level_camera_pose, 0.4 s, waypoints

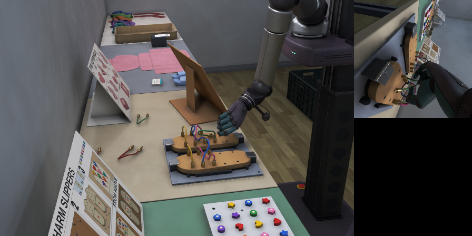R 115 615 1217, -86 50 9, -8 4 -100, 12, tips 17 28 106, 18 66 107, 6 43 74, -10 40 66, -22 39 60. Base. Camera 689, -2 42 91, 100 4 0
R529654554414550509492504400012t500500500i500500500m500500500r500500500l500500500 B500500500

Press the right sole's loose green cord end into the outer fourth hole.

R531652563440579487521500402012r500500499
